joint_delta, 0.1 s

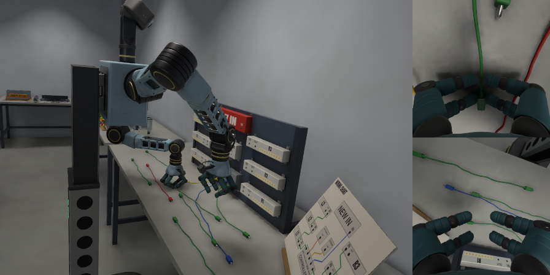R joints 16 110 -52 131 82 -50 -76, 286 -401 173, 2 2 -100, -30 96 1, 24, tips 19 -20 109, 19 20 109, -19 20 109, -19 -20 109. L joints -5 8 -36 99 3 -91 45, 314 84 -7, 0 3 -100, -99 -14 0, 8, tips 19 12 109, 19 -13 108, -19 -13 109, -19 13 109. Torso joints 805. Base. Camera -184 -1214 589, 44 87 -22, 90 -43 9

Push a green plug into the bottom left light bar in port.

R500500501500501499500501t500500500i500501500m500500500r500500500 L501499499496498500501493t500496501i500504501m500499500r500500500 B500500500
